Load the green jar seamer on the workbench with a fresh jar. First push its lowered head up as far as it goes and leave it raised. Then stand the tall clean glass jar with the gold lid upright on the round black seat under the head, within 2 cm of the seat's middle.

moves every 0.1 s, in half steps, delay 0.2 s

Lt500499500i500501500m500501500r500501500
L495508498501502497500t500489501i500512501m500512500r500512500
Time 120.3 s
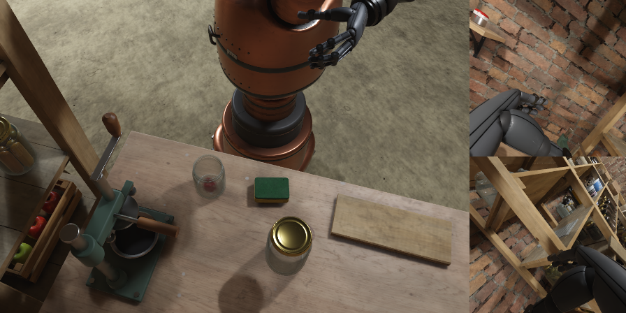C559 R436635443495503400400501506081t513490603i518589604m503590605r489590602e466572526 L525619383401509489490502599081t513510603i518411604m503411605r489410602e552564462

L485520493506504492500i500514501
L471538483509506484500t500486501i500513501m500512500r500512500
L460556476511508477500t500488500i500511500m500512500r500512500
L454564471514510472500t500488500i500511500m500512500r500512500
L453568468515512469500t500488500i500510500m500512500r500512500
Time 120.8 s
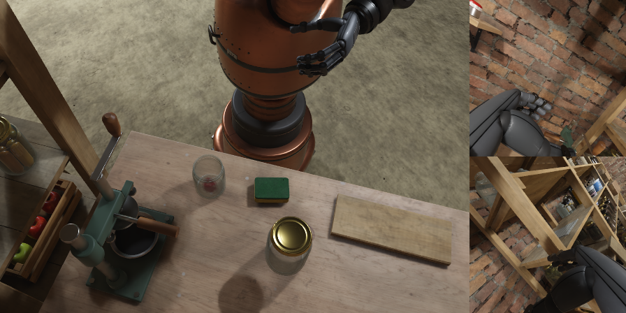C559 R436635443495503400400501506081t513490603i518589604m503590605r489590602e466572526 L521626380402518494493498600061t513497605i518426606m503423605r489423602e553564459

L455566467514512468500t500495500i500502500m500501500r500506500
L457562466511510464500t501481497i500509499m500505499r500505500
L460556465507508464500t500497500i500503500m500504500
L462552464505508465500t500492499i500508499m500505500
L465548466502506463500t499505501i500499500
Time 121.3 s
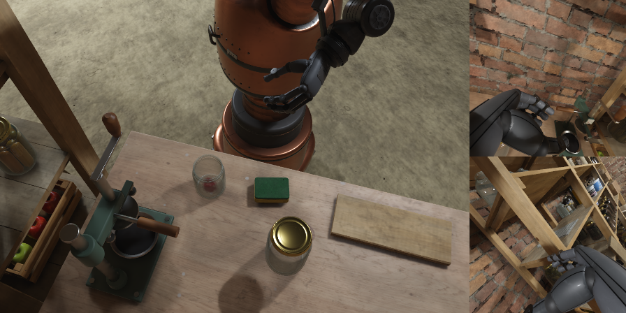C559 R436635443495503400400501505081t513490603i518589604m503590605r489590602e466572526 L509644372412547507501487599031t513480604i518438605m503435605r490436602e554566447

L467544465500506462500
L469542466498506463500
L471540466495504461500
L472536467491504463500
L472534469490504463500
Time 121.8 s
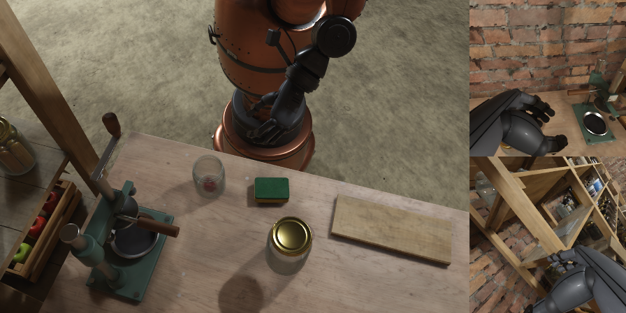C559 R436635443495503400400501506081t513490603i518589604m503590605r489590602e466572526 L500658362433574512502486599031t512482605i518439605m503438605r490437602e552570436

L472530469486504467500e473516465
L471526470483504468500e460512471
L469526472481502469500
L468524475477502470500
L469524477474502473500
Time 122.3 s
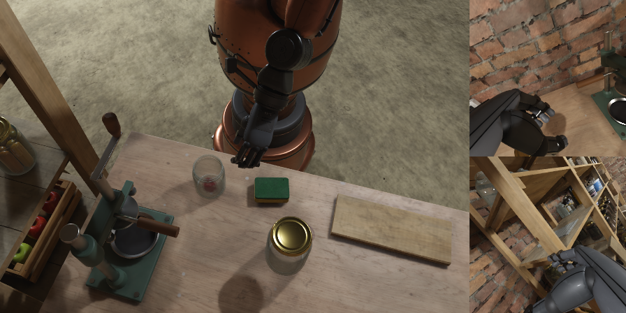C559 R436635443495503400400501506081t513490603i518589604m503590605r489590602e466572526 L493667353460592503503498600031t512482605i518439605m503438605r490437602e546574426

L466522480471504476500
L465522485469504479500
L463522490467504484500
L462520494464504489500
L463518496463504492500
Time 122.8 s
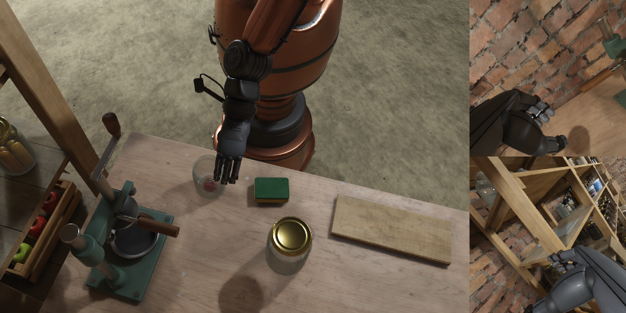C559 R436635443495503400400501506081t513490603i518589604m503590605r489590602e466572526 L484674347482596478507523597031t512482605i518439605m503438605r490437602e537580418

L461518498462504494500
L463518502463504498500
L462516507462504500500
L460516507463506502500
L461516509463506502500
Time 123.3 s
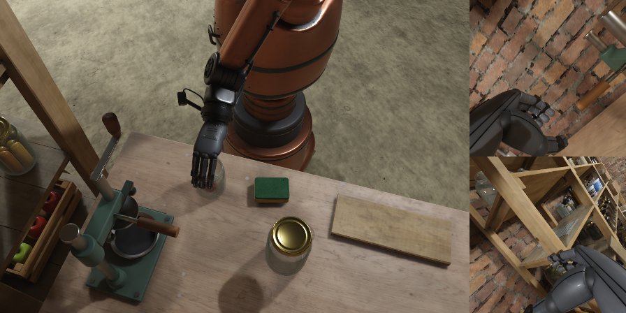C559 R436635443495503400400501506081t513490603i518589604m503590605r489590602e466572526 L474678346485584448512554583031t512482605i518439605m503438605r490437602e526590409

L461514509463506504500
L463514510464506506500
L463514510464506506500
L469512509470506504500
L477510508478506503500
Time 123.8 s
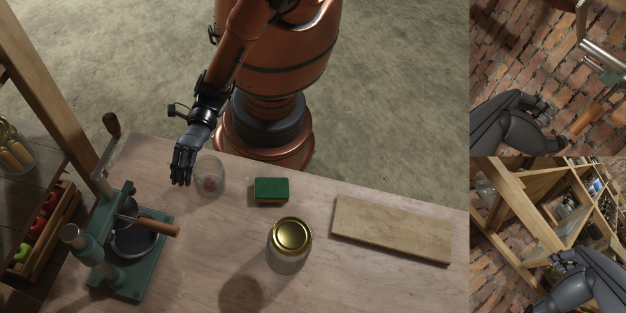C559 R436635443495503400400501506081t513490603i518589604m503590605r489590602e466572526 L462682348478558422514581557031t512482605i518439605m503438605r490437602e509608402

L485506505486504503500
L494502502494500500500
hold
hold
L497510478e507518489
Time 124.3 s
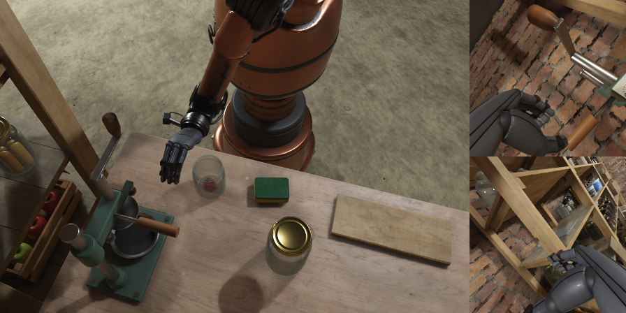C559 R436635443495503400400501505081t513490603i518589604m503590605r489590602e466572526 L458683349476549416514587547031t512482605i518439605m503438605r490437602e505615401

L488522453e504532486
L483532432
L480534424
L482534428
R501498502 L484532436
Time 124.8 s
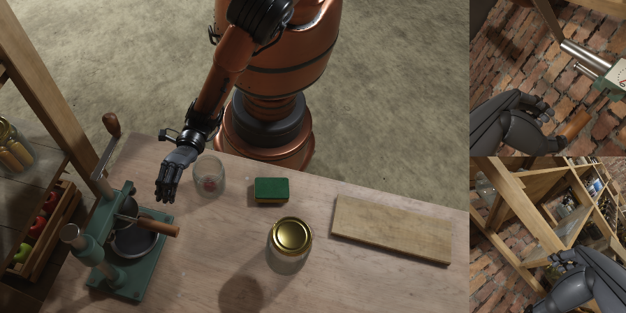C559 R436635443495503400400501506081t513490603i518589604m503590605r489590602e466572526 L455688338476549416514587547031t512482605i518439605m503438605r490437602e505620399

L487526443
L487520450
L487508456
L490494463
L495472479
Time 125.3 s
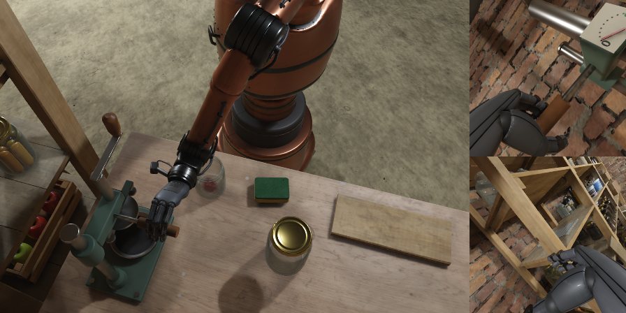C559 R436635443495503400400501505081t513490603i518589604m503590605r489590602e466572526 L451696321476549416514587547032t512482605i518438605m503438605r490437602e503633397

L500452494
L500440500
L498426501
L497414499t500483500
L499406496t500477500
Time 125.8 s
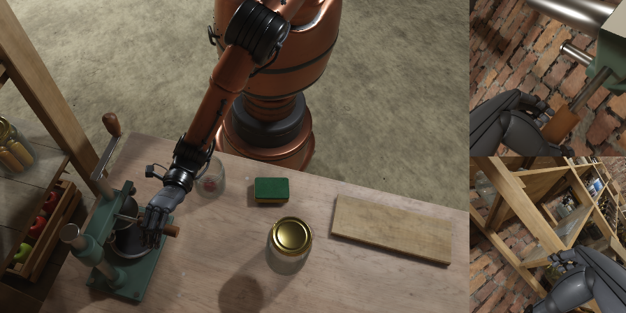C559 R436635442495503400400501505081t513490603i518589604m503590605r489590602e466572526 L450690318476550417515586548048t513499604i518438605m503438605r490437602e504631397

L499412496t500472499
L498422494t500469498
L498432494t501466497
L498440494t501464496
L498450494t501462495
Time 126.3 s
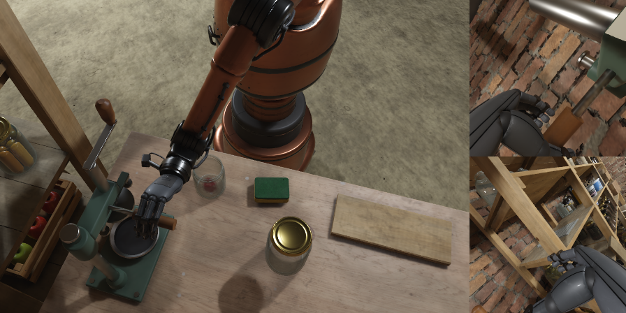C559 R436635443495503400400501505081t513490603i518589604m503590605r489590602e466572526 L450679318476549416515587547048t513499604i518438605m503438605r490437602e506621398

Lt501461494
Lt502462493
hold
hold
Lt502468494
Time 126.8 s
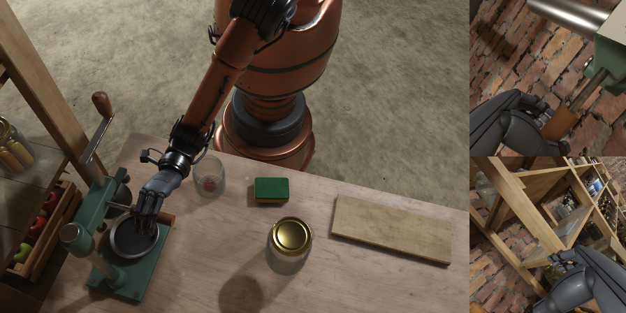C559 R436635443495503400400501505081t513490603i518589604m503590605r489590602e466572526 L450676319476550417515587547038t512489604i518438605m503438605r490437602e506618399

Lt502471495i500497500m500497500r500497500
L500480494t501484500i500484500m500484500r500485500
L502500499t501495503i500476500m500473500r500473500
L505510515t501501503i500479499
L510514535t501507502
L514500554t501511499i500494498m500495499
L522478569t501517497
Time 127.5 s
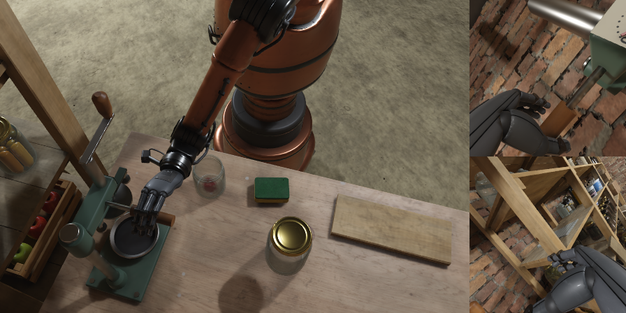C559 R436635443495503400400501505081t513490603i518589604m503590605r489590602e466572526 L451678321476548416514588546061t512488607i518415605m503413606r489412603e506619399

L541462569504500507500t500516497m500499500
L566458558512498515500t500513497i500499500
L588466541516496522500
L602478532517494526500e572450505
L607492527515494526500
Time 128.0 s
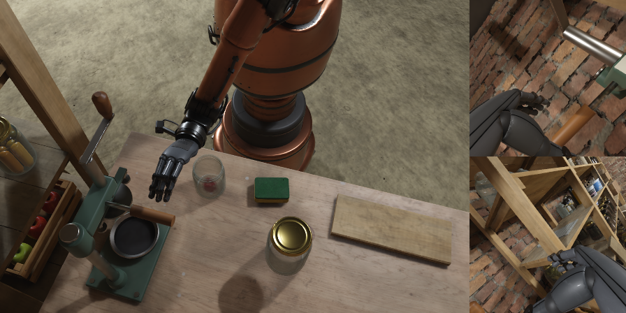C559 R436635443495503400400501505081t513490603i518589604m503590605r489590602e466572526 L460672336473550418509586550081t513507604i518411604m503410605r489410602e512606402

L607504522516494528500
L606516520519494530500
L604524519519494530500
L603534517519496531500
L600542514519496531500
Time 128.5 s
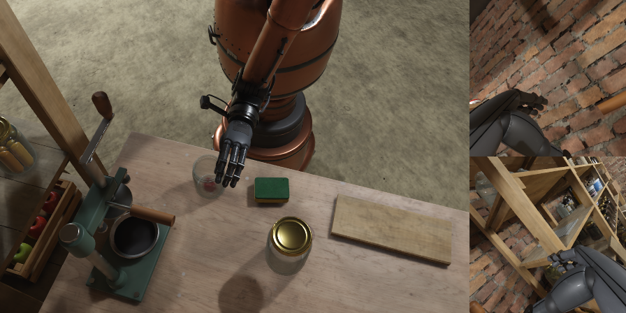C559 R436635443495503400400501505081t513490603i518589604m503590605r489590602e466572526 L488671344463555425485576563081t513510603i518411604m503410605r489410602e529597403

L598548513519496531500
L595552512519496531500
L592560510521498531500
L589564507522498528500
L586568504522498528500
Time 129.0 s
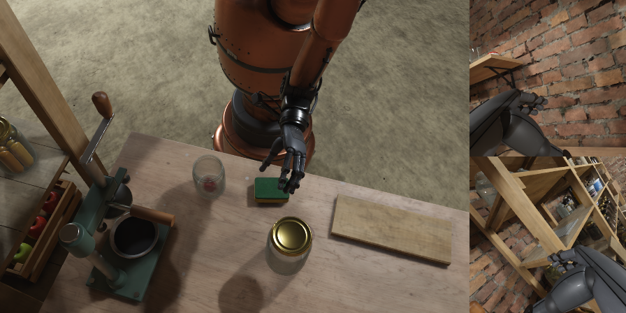C559 R436635443495503400400501505081t513490603i518589604m503590605r489590602e466572526 L514683347450555434464556574081t513510603i518411604m503410605r489410602e543600399

L583572501522500528500
L580576498522502526500
L575578495521502524500
L566580490523504524500
L556580485524506521500
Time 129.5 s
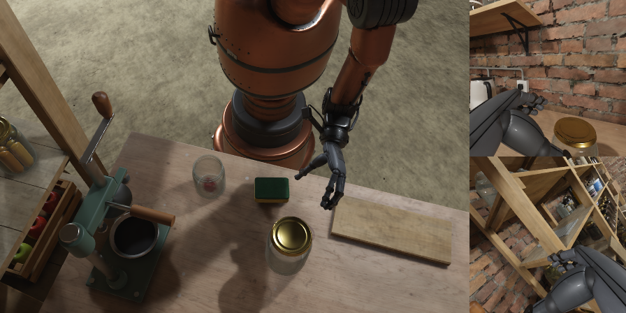C559 R436635443495503400400501505081t513490603i518589604m503590605r489590602e466572526 L537702348435553445453528583081t513510603i518411604m503410605r489410602e557613395

L538568483521504518500
L516546484516502516500
L502524489510502509500
hold
hold
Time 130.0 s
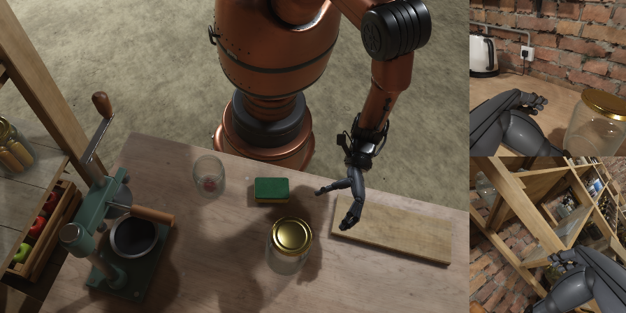C559 R436635443495503400400501505081t513490603i518589604m503590605r489590602e466572526 L549721345423549458453502588081t513510603i518411604m503410605r489410602e566628393

hold
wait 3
Lt500501500i500499500
Lt500505498i500494497m500497498r500498499
Lt499512493i500487492m500490494r500493496
Lt500517489i500485490m500486491r500487492
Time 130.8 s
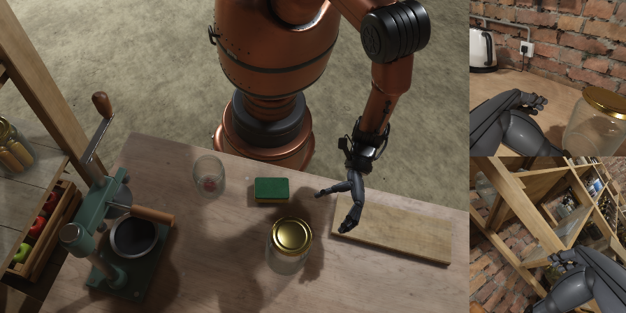C559 R436635443495503400400501505081t513490603i518589604m503590605r489590602e466572526 L549722344422548459454500589081t513511603i518410604m503410605r489410602e566628393

Lt498515489i500484489m500485490r500486491
Lt498510491i500488490m500488491r500486490
Lt498505495i500491492m500492494r500490492
Li500494494
Lt502501499i500499497
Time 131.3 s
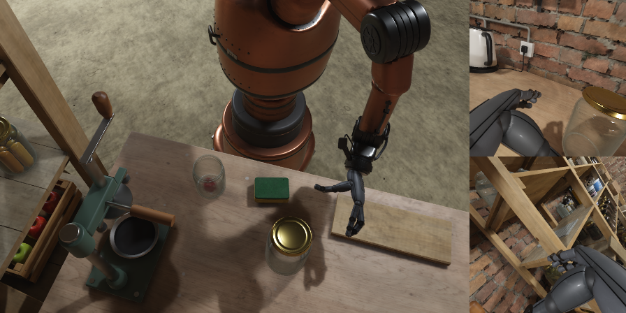C559 R436635443495503400400501505081t513490603i518589604m503590605r489590602e466572526 L549722344422548459454500589081t511530591i518392594m503392593r489393591e566628393

L492504494t502499501i500502501m500501501r500501500
L475510483t502499501m500501501r500501501
L455516469i500501501
L441522457
L434522455
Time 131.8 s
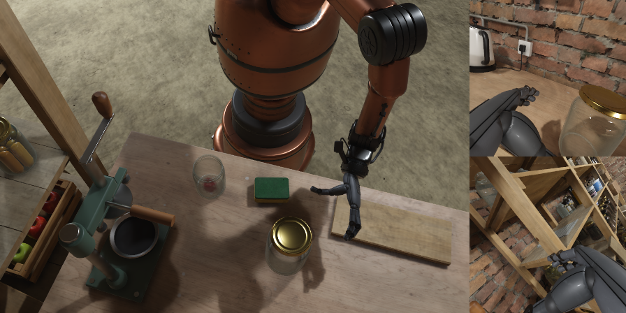C559 R436635443495503400400501505081t513490603i518589604m503590605r489590602e466572526 L545724342422548459454500589081t512530590i518391591m503391592r489390588e565629392

L436518461
L445512468
L456506477
L464502483
L474500486
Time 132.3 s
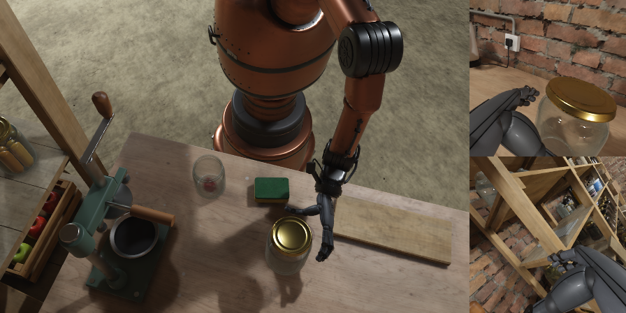C559 R436635443495503400400501505081t513490603i518589604m503590605r489590602e466572526 L529728331422548459454500589081t513530590i518391591m503391592r489390589e556635389

L482500491
hold
L500498500
Lt500498503i500506505m500505504r500505504
Lt500491508i500513509m500512509r500512509
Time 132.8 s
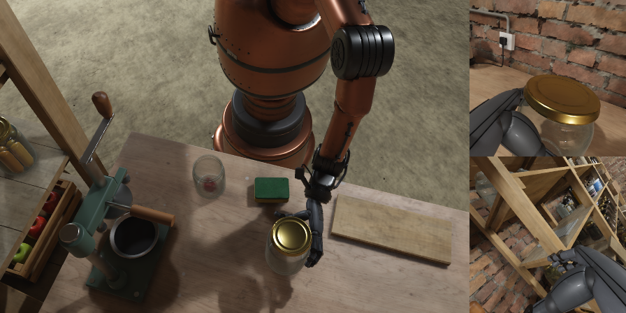C559 R436635443495503400400501505081t513490603i518589604m503590605r489590602e466572526 L523729329422548459454500589081t513530590i518391591m503391592r489390589e553636388

Lt500489508i500514509m500512508r500512509
Lt500492506i500501500m500513508r500512508
Lt500503498m500513506r500513506
Lt500501498i500504502m500501500r500504502
Lt500499499i500507504
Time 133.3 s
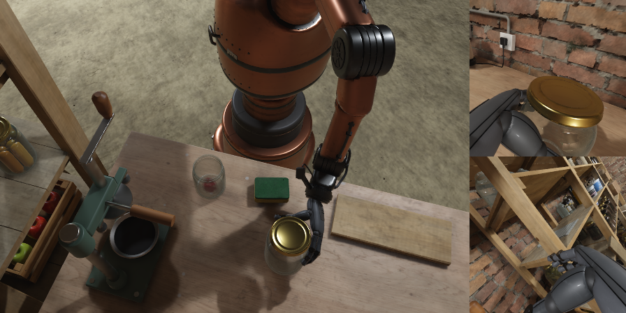C559 R436635443495503400400501505081t513490603i518589604m503590605r489590602e466572526 L524728329422548459454500589081t513524597i518399597m503402601r489404599e553636388

Lt500492504i500508505m500500499
Lm500501500r500499500
Lm500503501
Lt499496502r500502501
Lt499500499
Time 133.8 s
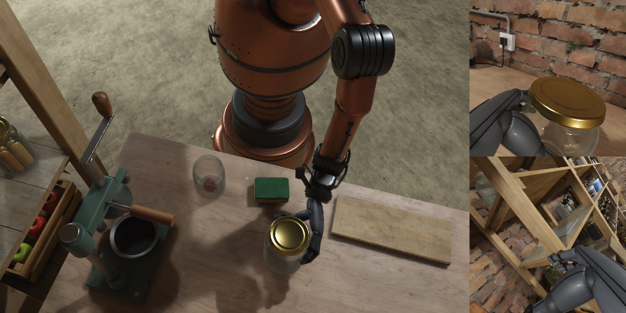C559 R436635443495503400400501505081t513490603i518589604m503590605r489590602e466572526 L524728329422548459454500589081t513522597i518402599m503404601r489405600e553636388

Lt500498501i499506503m500504502r500503501
Lt500498501m500504502
Lt500496502
Lt500496502i499505503m500504502
Lt501496502i499505502r500501500
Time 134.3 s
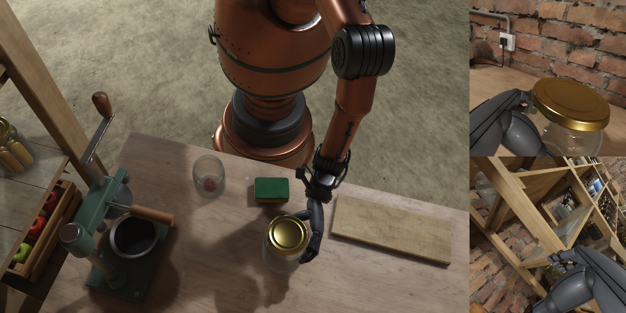C559 R436635443495503400400501505081t513490603i518589604m503590605r489590602e466572526 L524728329422548459454501589081t512519598i518406601m503408603r490408601e553636388

Lt501495502i499507503m500504502
Lm500503501
hold
Lt499494502m500503500
Lt499493503m500504501
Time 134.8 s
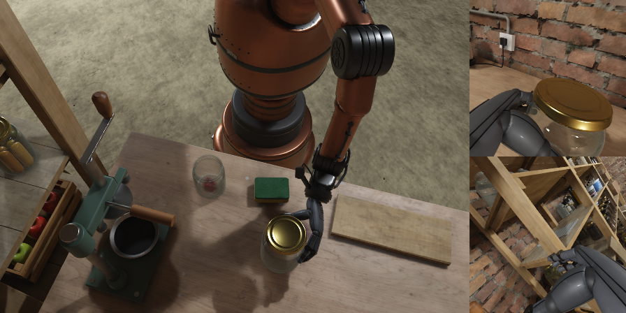C559 R436635443495503400400501505081t513490603i518589604m503590605r489590602e466572526 L524728329422548459454501589081t513517599i518406602m504409605r490409601e553636388

Lt499492503i499508503
Lt499491503
Lt498490503i499509503m500505501
hold
Lt497489503i499511504m500507501
hold
Lt497487503i499512504m500508501r500501500
hold
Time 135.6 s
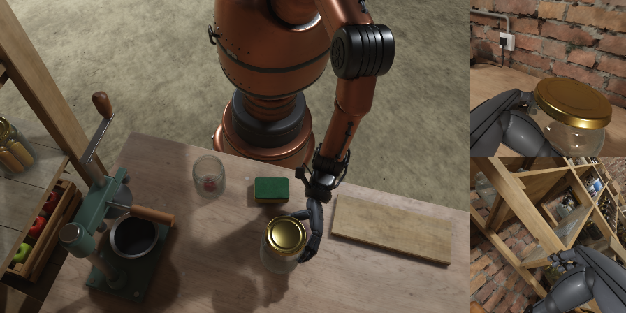C559 R436635443495503400400501505081t513490603i518589604m503590605r489590602e466572526 L524728329422548459454501589081t514516601i518405602m504409605r490409601e553636388

Lt497485503i499514504r500506502
Lt497484503i499514504m500509501r500506502
hold
Lt497482504i499515504m500511501
hold
Lt496480504i499515504
hold
Lt496477504i499516504m500511501r500505501
hold
Lt497475504i499517504m500512501
hold
L502490499t496473504i499518504m500513501r501506501
L502476499
L499462498500500500500t497472504i500519505m501515501r501508502
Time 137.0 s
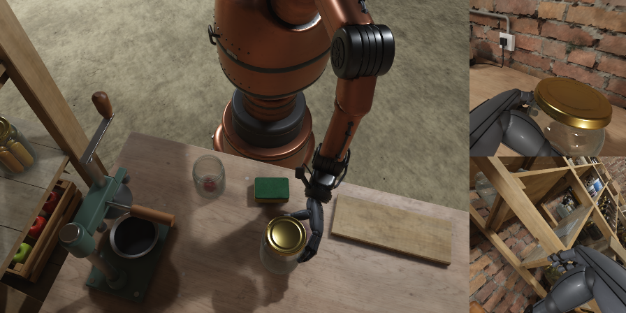C559 R436635443495503400400501505081t513490603i518589604m503590605r489590602e466572526 L524728329422548459454501589081t514515601i518408602m504410605r489412602e553636388

L498458501t500471504i500520505r501509502
L499470503
Lt501469504i499521505m501517502
L500496500
Lt500468503i499523505m501518501r501510502
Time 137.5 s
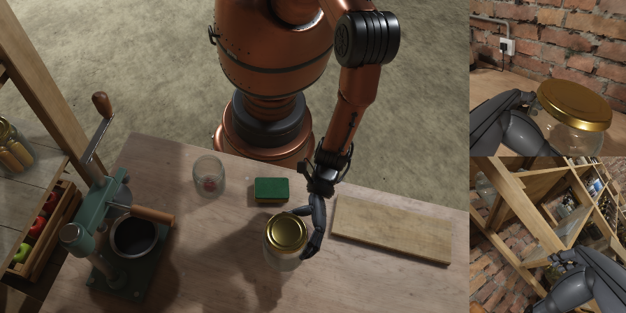C559 R436635443495503400400501505081t513490603i518589604m503590605r489590602e466572526 L524721329423549459454500589081t511514601i518407602m503409605r489411602e553629389

hold
hold
L501496502m501519501r501512502
L501496502
hold
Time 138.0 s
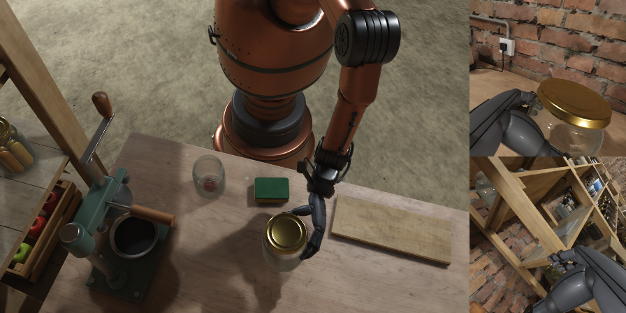C559 R436635443495503400400501506081t513490603i518589604m503590605r489590602e466572526 L524721329423549459454500589081t512513602i517407602m503408605r489411602e553629389

L501496502
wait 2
L492486501501504502500
L479478501501510502500t498470503r502513503
L458476502499518503500
L440478504499524503500
L418482503499528504500
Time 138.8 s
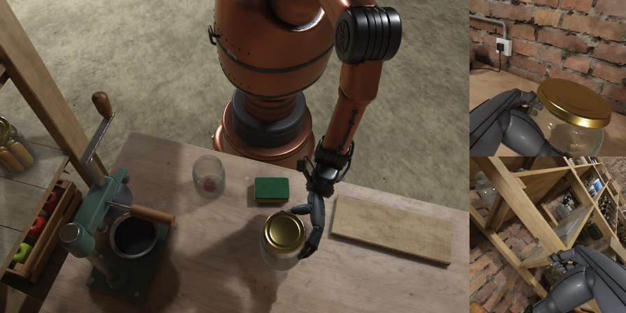C559 R436635443495503400400501505081t513490603i518589604m503590605r489590602e466572526 L522719329421548462457500590081t513513602i517407602m503408605r489411602e553626390

L405488501499532504500
L396494498498534507500t497471503i499523505
L395494496498536507500
L394494499499536504500
L398496497499536504500
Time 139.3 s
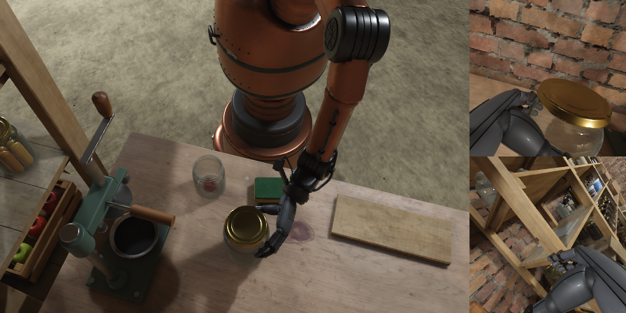C559 R436635443495503400400501505081t513490603i518589604m503590605r489590602e466572526 L499715330412545485483499598081t513514602i517407602m503408605r489411603e547627389

L406496498499532504500
L420498500499526504500
L437496503499518504500
L458496506499512503500
L479496505
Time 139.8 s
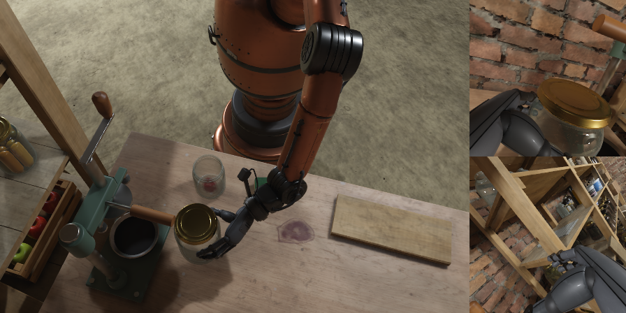C559 R436635443495503400400501505081t513490603i518589604m503590605r489590602e466572526 L472715330410541513514500599081t512514602i517407602m503409605r489411603e537636387

hold
hold
Li500522505m502520501r501513503
L498496501
L479496505499500498500
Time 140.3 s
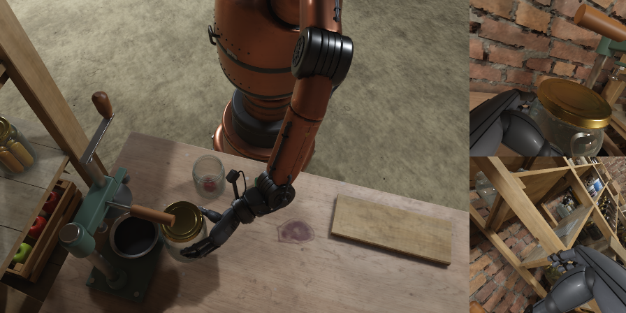C559 R436635443495503400400501505081t513490603i518589604m503590605r489590602e466572526 L466715331410541518519500598081t512514602i517407602m503409605r489411603e534638387

L457496511499500496500
L436498516499500496500
L426500519
L424498518499500498500
L427496517
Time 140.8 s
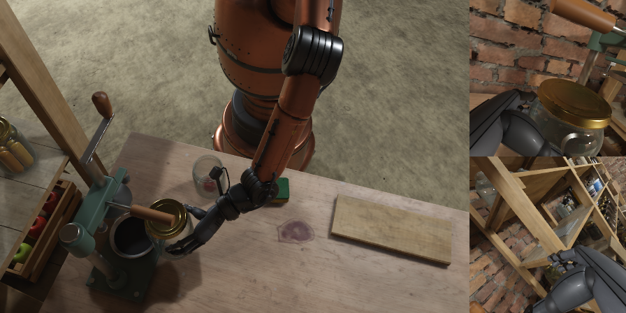C559 R436635443495503400400501506081t513490603i518589604m503590605r489590602e466572526 L456715333411543517519500598081t512514602i517407602m503409605r489411603e530638388

L432496517
L438498515
L447498512
L457498511
L469508509
